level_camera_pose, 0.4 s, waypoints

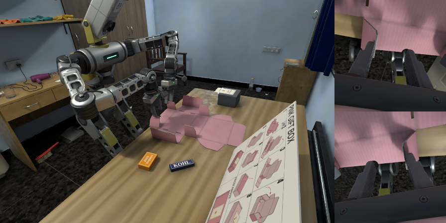R -78 447 797, 11 98 18, -46 21 -87, 48. L -17 447 914, -9 98 -20, -46 -21 -86, 48. Base. Camera 528, -3 49 87, 100 6 0
R480612449511598518454521413048 L496612479491598480454479414048 B500500500

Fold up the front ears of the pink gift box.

R482623453520591536457541419050 L494623475481591463457459419050
